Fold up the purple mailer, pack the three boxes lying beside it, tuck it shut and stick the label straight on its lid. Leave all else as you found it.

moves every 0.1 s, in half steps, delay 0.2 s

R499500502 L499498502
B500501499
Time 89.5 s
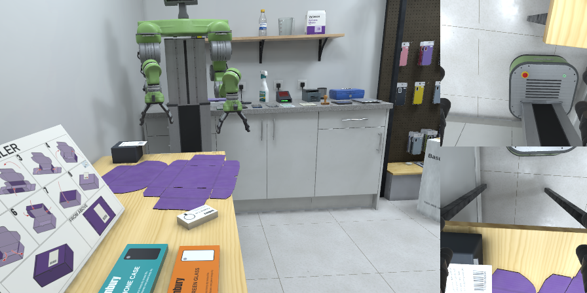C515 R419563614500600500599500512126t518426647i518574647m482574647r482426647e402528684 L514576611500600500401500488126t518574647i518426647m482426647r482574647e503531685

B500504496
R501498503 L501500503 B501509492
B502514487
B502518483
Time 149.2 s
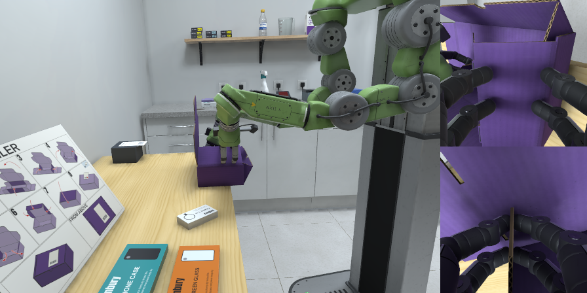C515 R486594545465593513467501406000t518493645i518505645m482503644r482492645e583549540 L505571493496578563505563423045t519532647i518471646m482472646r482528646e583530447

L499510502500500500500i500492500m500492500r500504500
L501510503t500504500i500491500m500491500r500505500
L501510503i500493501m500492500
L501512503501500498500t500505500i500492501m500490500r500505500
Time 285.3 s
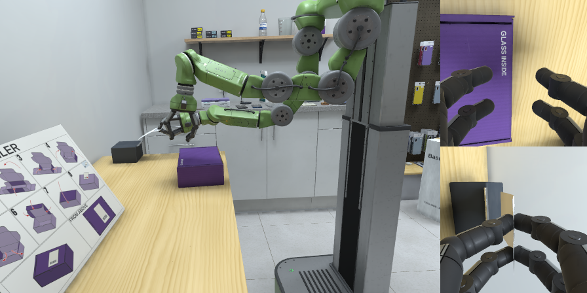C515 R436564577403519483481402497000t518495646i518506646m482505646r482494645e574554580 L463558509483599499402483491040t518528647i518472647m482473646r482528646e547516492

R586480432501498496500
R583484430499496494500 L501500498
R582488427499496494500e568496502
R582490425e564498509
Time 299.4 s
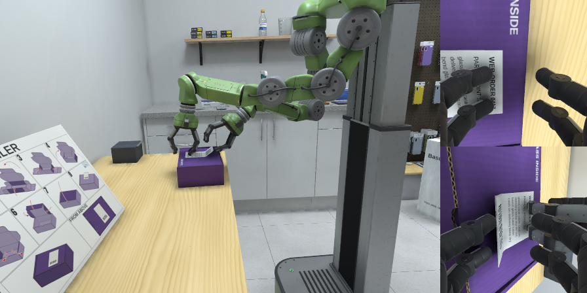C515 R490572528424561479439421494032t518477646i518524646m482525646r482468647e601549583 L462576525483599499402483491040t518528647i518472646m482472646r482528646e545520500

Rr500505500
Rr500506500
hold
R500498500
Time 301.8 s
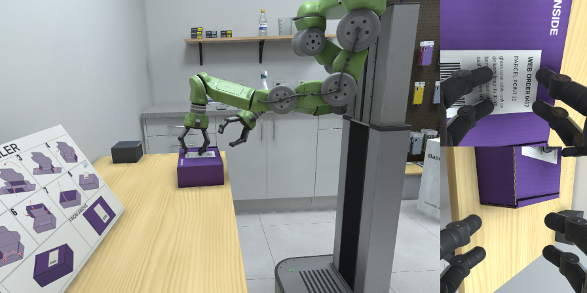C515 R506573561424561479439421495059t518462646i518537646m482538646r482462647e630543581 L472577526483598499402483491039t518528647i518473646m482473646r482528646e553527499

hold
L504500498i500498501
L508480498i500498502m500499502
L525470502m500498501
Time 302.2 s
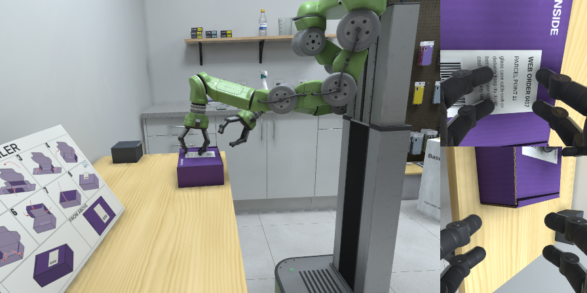C515 R506573561424561479439421494059t518462646i518537646m482538646r482462647e630543581 L472577526483599499402483491039t518528647i518473646m482473646r482528646e553527499

L552478506i500500501
L557500505i500501499m500500499
L536516500
L513524499
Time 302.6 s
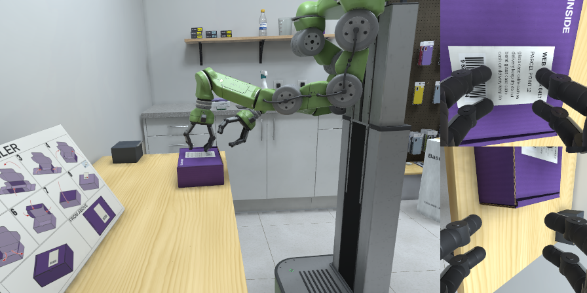C515 R505573561424561479439421494059t518462646i518537646m482538646r482462647e630543581 L480573527482598499402482491041t518528647i518471648m482471647r482528646e560528497

L502526501
L500518500
hold
Lm500500501
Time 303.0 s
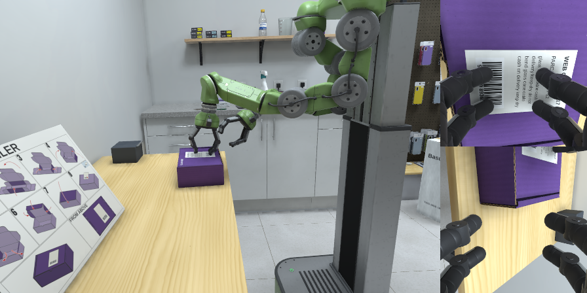C515 R506573561424561479439421494059t518462646i518537646m482538646r482462647e630543581 L482577527483598499402482491040t518528647i518472646m482472646r482528646e562530497

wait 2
Li500498501m500499501
hold
R500500500
Lm500498501
Li500497502m500498502
hold
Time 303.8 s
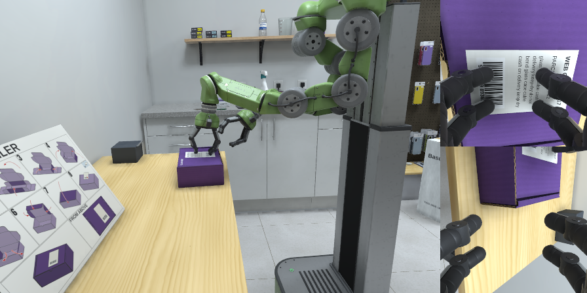C515 R506573561424561479439421494059t518462646i518537646m482538646r482462647e630543581 L482577527483598499402483491039t518528647i518473647m482472647r482528646e562530497

L501512498
L501518498
L501520498m500498501
hold
L500504500t500505500i500490501m500491501r500506500
L498476499t500510500i500483501m500484501r500510500
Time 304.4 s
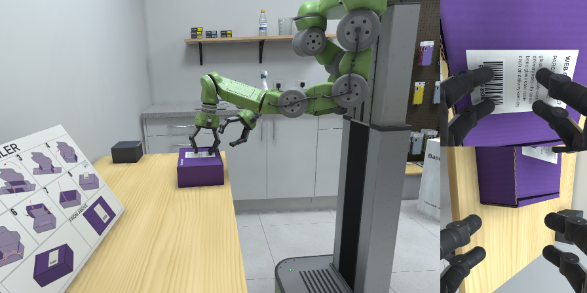C515 R506573561424561479439421494059t518462646i518537646m482538646r482462647e630543581 L482577527483598499402483491039t518528647i518473646m482473646r482528646e561530497

L503454478499500509500i500481500m500482500
L510448442498500521500i500493499m500493499
L516458415497500529500i500501499m500501499
L517460406498500532500i500505500
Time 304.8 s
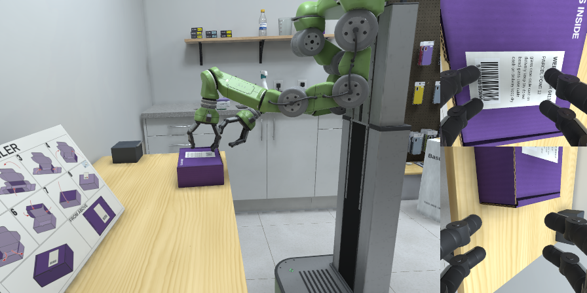C515 R505574561424561479438421495059t518462646i518537646m482538646r482462647e630543581 L482570521476597498403476491064t518538647i518457647m482458647r482537646e566530494

L516462405496498531500m500503500
L512464407496498531500i500502500
L508472431496500524500
L505486467
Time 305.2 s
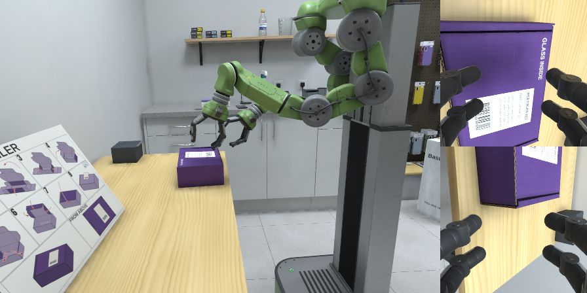C515 R506573561424561479439421494059t518462646i518537646m482538646r482462647e630543581 L484561501454589496412454491060t518538647i518462647m482461647r482537646e580538485

hold
hold
L502500501
hold
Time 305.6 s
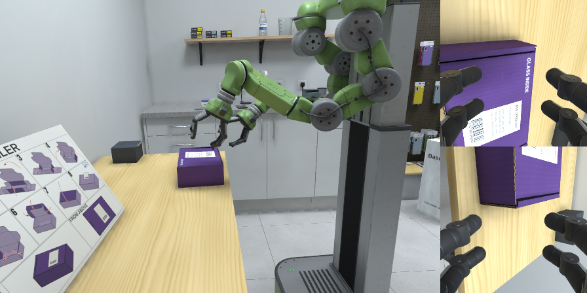C515 R505573561424561479439421494059t518462646i518537646m482538646r482462647e630543581 L485559497450587495414450492060t518538647i518462647m482462647r482537646e583539484

hold
hold
hold
hold
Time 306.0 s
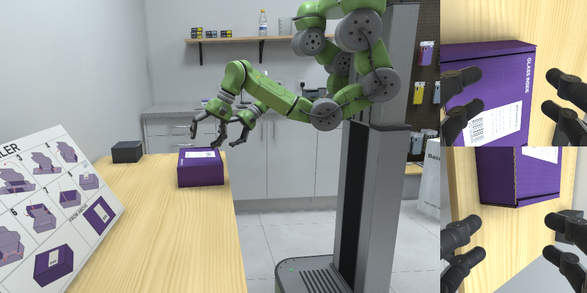C515 R506573561424561479439421494059t518462646i518537646m482538646r482462647e630543581 L485559497450587495414450492060t518538647i518462647m482462647r482537646e583539484

hold
hold
hold
hold
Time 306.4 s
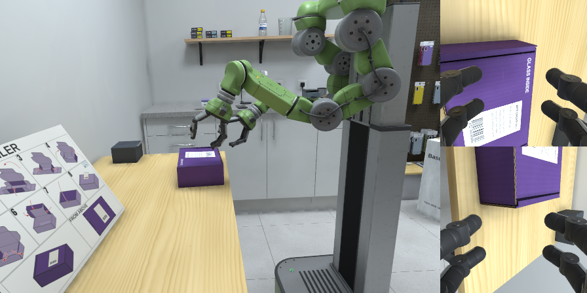C515 R506573561424561479439421494059t518462646i518537646m482538646r482462647e630543581 L485559497450587495414450492060t518538647i518462647m482462647r482537646e583539484

done
